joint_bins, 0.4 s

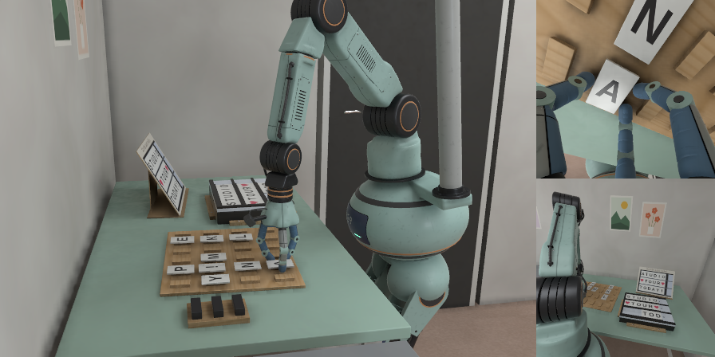R joints -27 34 125 -13 15 133, 336 179 24, 1 0 -100, -7 -100 0, 41, tips 0 -48 146, 16 9 147, -16 9 146. Torso joints 290. Base. Camera 612 1329 541, -20 -94 -26, -98 21 0

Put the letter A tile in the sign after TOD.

128 128 128 128 128 128 63 128 136 128 128 128 128 128 128 128 128 128 128 128
